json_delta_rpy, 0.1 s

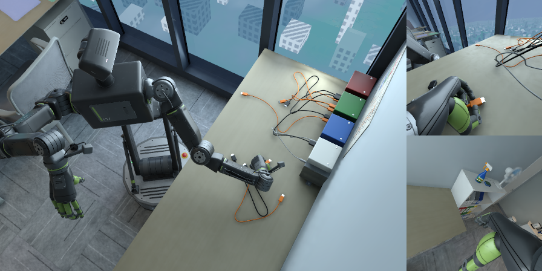R 502 -49 525, 0 0 -100, 100 0 0, 96, tips 15 -12 123, 21 106 124, 4 106 125, -13 107 122, -28 104 102. L 266 643 2, -23 44 -87, 90 44 -2, 4, tips 18 -33 106, 18 -59 108, 7 -43 67, -10 -40 60, -21 -40 54. Base. Camera 837 399 1526, -45 -3 -89, 10 99 -8

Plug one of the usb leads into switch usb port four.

{"left": {"position": {"x": -1.9, "y": -1.3, "z": 5.9}, "rotation": {"roll": -0.1, "pitch": 0.0, "yaw": -1.4}, "grip": 0.00, "little": {"little_x": -0.3, "little_y": -0.9, "little_z": -1.2}}}
